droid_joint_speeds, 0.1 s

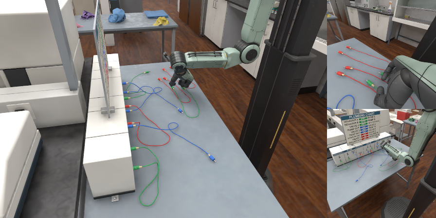R joints -2 -2 95 -33 -112 161, 413 -131 47, 30 -35 -89, -90 -40 -15, 10, tips 22 36 129, 23 77 131, 8 52 90, -13 49 79. Torso joints 822. Base. Camera 685 953 680, -15 -80 -58, -98 18 0

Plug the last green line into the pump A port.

[0.03, 0.06, -0.10, 0.08, -0.07, 0.07, 0.92, 0.000, 0.000, 0.000, 0.000, 0.000, 0.000, 0.000, 0.000, 0.000, 0.000, 0.000, 0.000, 0.000, 0.000, 0.000, 0.00]
